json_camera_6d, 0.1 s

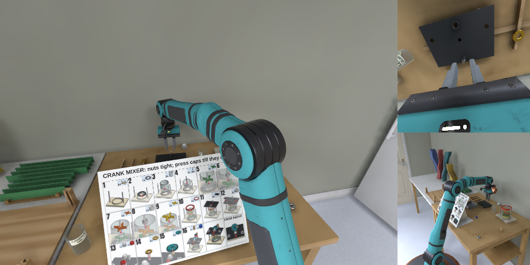R -153 80 968, 1 89 47, -99 7 -11, 28. Base. Camera 1393, -1 -88 -47
{"arm": {"position": [-0.153, 0.080, 0.968], "rotation": [0.132, 0.460, -0.878, -0.991, 0.069, -0.112], "gripper": 0.028}, "base": [0.000, 0.000, 0.000]}

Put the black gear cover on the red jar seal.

{"arm": {"position": [-0.154, 0.103, 0.980], "rotation": [0.132, 0.461, -0.877, -0.991, 0.069, -0.113], "gripper": 0.028}, "base": [0.000, 0.000, 0.000]}
